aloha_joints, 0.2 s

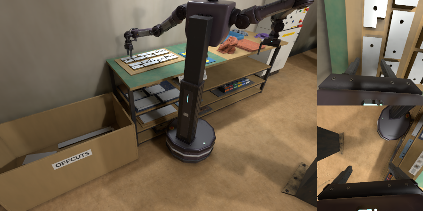R joints 14 119 -30 131 -62 13 123, 301 -411 1093, 0 0 -100, 0 100 0, 110. L joints 3 50 93 29 29 -78 38, 39 811 896, 0 0 -100, -37 -93 0, 63. Torso joints 866. Base. Camera -1300 -498 1635, 65 46 -61, 57 -82 0
[0.053, 0.881, 1.629, 0.514, 0.498, -1.366, 0.663, 0.58, 0.245, 2.076, -0.520, 2.279, -1.074, 0.223, 2.141, 1.00, 0.866, 0.000, 0.000, 0.000]

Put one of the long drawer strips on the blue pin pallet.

[0.050, 0.909, 1.657, 0.427, 0.455, -1.304, 0.694, 0.58, 0.244, 2.075, -0.518, 2.278, -1.075, 0.223, 2.141, 1.00, 0.866, 0.000, 0.000, 0.000]
